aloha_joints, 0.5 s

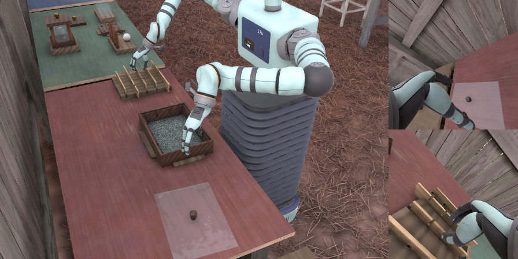R joints 58 100 -86 116 46 -33 82, 433 -433 92, 4 0 -100, 100 -7 4, 27, tips 13 19 104, 18 59 105, 3 59 105. L joints 85 77 -77 108 90 -97 119, 535 325 233, 0 0 -100, -81 -58 0, 81, tips 13 10 103, 18 -89 104, 3 -90 105. Torso joints 281. Base. Camera 912 1065 922, -36 -70 -61, -89 46 0
[1.478, 1.344, -1.341, 1.883, 1.568, -1.692, 2.079, 1.00, 0.013, 0.010, 0.103, 0.018, -0.089, 0.104, 0.003, -0.090, 0.105, 1.015, 1.747, -1.501, 2.028, 0.808, -0.578, 1.431, 0.34, 0.013, 0.019, 0.104, 0.018, 0.059, 0.105, 0.003, 0.059, 0.105, 0.281, 0.000, 0.000, 0.000]

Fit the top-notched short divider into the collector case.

[1.481, 1.345, -1.340, 1.883, 1.571, -1.694, 2.078, 1.00, 0.013, 0.010, 0.103, 0.018, -0.089, 0.104, 0.003, -0.090, 0.105, 1.046, 1.705, -1.589, 2.004, 0.680, -0.561, 1.541, 0.20, 0.013, 0.025, 0.104, 0.018, 0.052, 0.105, 0.004, 0.054, 0.105, 0.280, 0.000, 0.000, 0.000]
